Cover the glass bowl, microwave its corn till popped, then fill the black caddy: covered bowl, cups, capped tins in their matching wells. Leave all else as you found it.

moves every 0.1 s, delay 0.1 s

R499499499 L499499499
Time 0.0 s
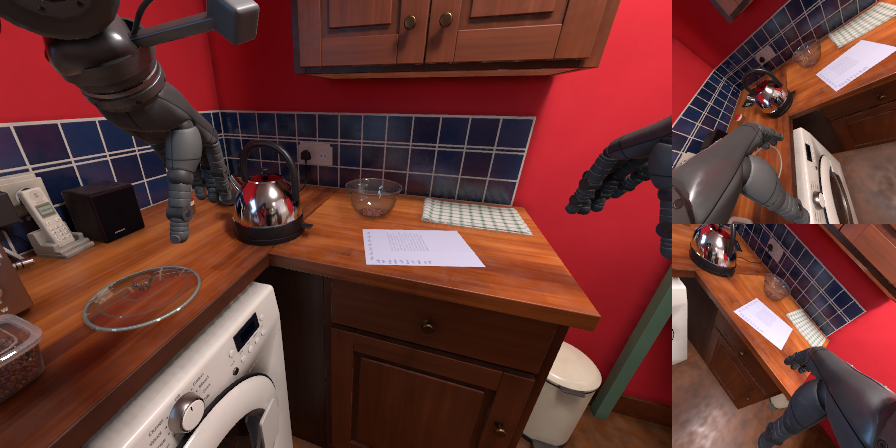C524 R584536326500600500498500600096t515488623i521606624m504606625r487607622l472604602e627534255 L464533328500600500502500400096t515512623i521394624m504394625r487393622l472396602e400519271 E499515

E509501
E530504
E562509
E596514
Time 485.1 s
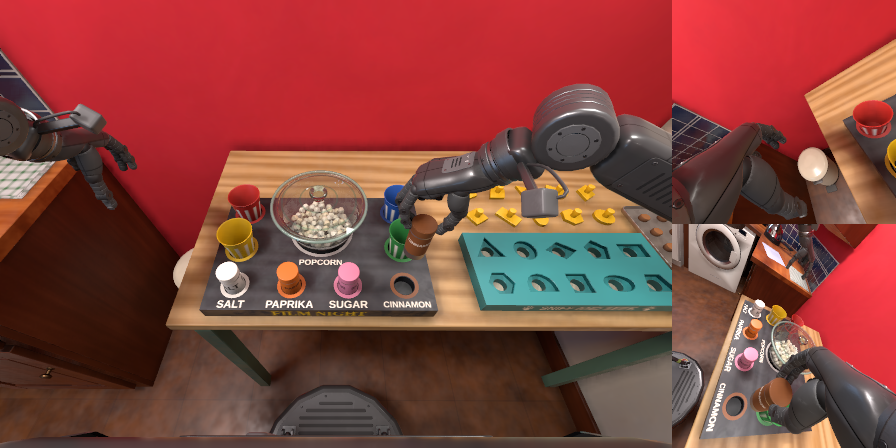C552 R539595323500600500408500539034t516521624i524571626m506570625r490543556l478541551e627565278 L402594346500600500517500401086t515503625i524402625m506403625r490460566l479461559e377589263 E500552

B498500500
Rt501525493
B498500500
B495500500
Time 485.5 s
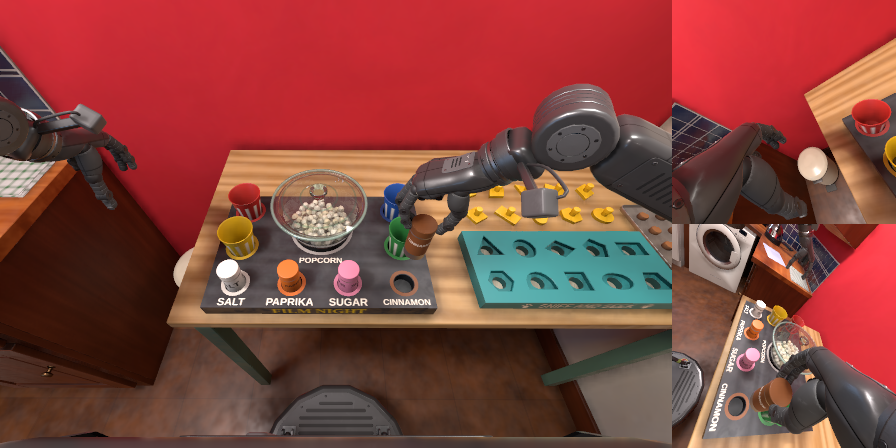C552 R539595323500600500408500539034t515521624i524570626m506570625r490543556l478541551e627565278 L402594345500600500517499401086t515503625i524402625m506403625r490460566l479461559e377589263 E500552

B492500500
B492500500
B493500500
hold
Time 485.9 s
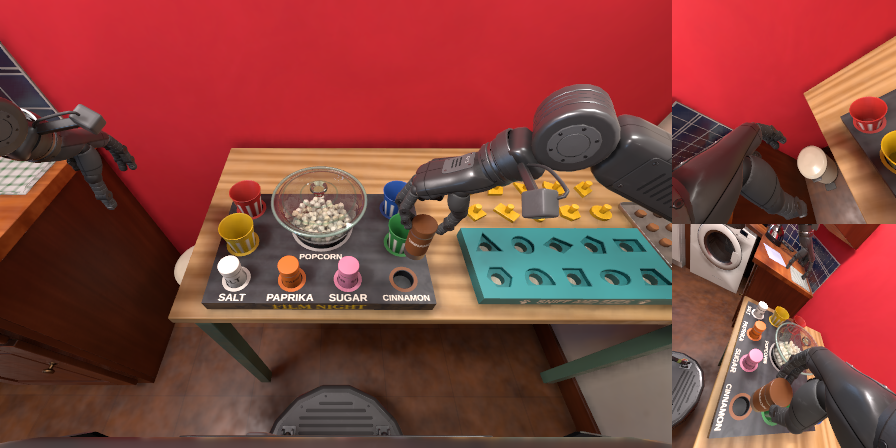C551 R539595323500600500408500539034t515521624i524570626m506570625r490543556l478541551e627565278 L402593345500600500517500401086t515503625i524402625m506403625r490460566l479461559e377589263 E500552

hold
hold
hold
hold
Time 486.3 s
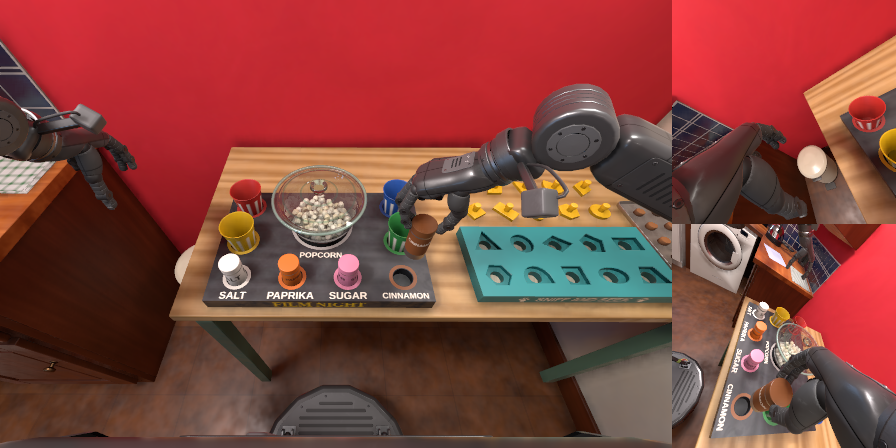C552 R539595323500600500408500539034t515521624i524570626m506570625r490543556l478541551e627565278 L402594345500600500517499401086t515503625i524402625m506403625r490460566l479461559e377589263 E500552

hold
R501501498
R500511498
R500524498
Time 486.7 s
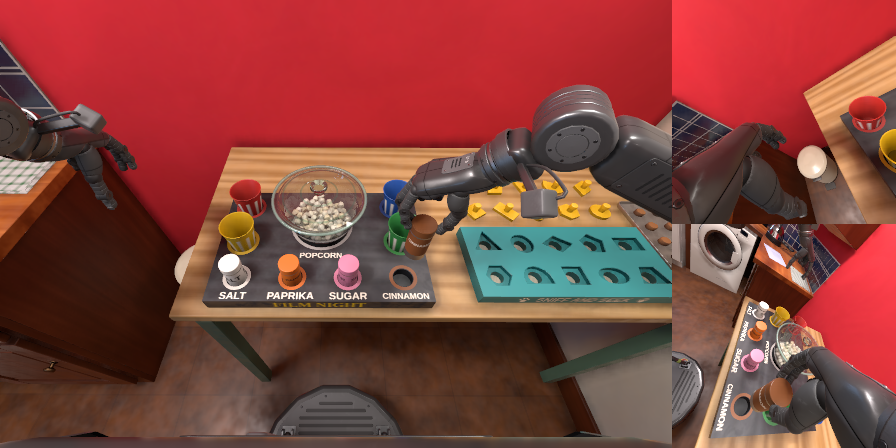C552 R539597323500600500408500539034t515521624i524570626m506570625r490543556l478541551e627565278 L402594346500600500517500401086t515503625i524402625m506403625r490460566l479461559e378589263 E500552

R500536498
R501542498
R501537497
R501525498
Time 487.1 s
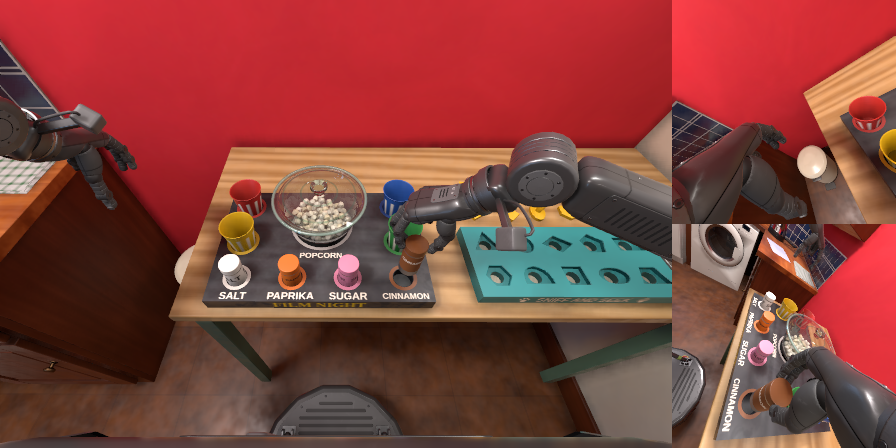C552 R539613322500600499408500539034t515521624i524570626m506570625r490543556l478541551e628571275 L402594345500600500517500401086t515503625i524402625m506403625r490460566l479461559e377589263 E500552

R500513498
R500504499
hold
hold
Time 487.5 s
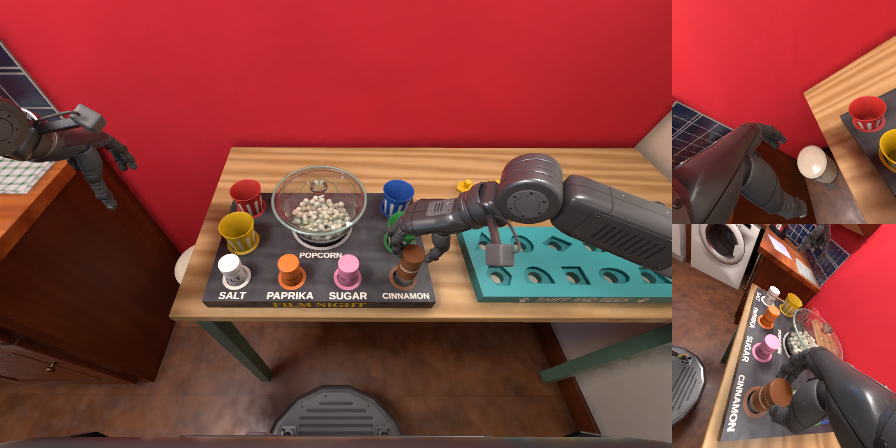C552 R539616322500600500408500539034t515521624i524570626m506570625r490543556l478541551e628573274 L402594345500600500517500401086t515503625i524402625m506403625r490460566l479461559e377589263 E500552

R500506501
R499513503
R499517502
R500517500t503525493i497484495
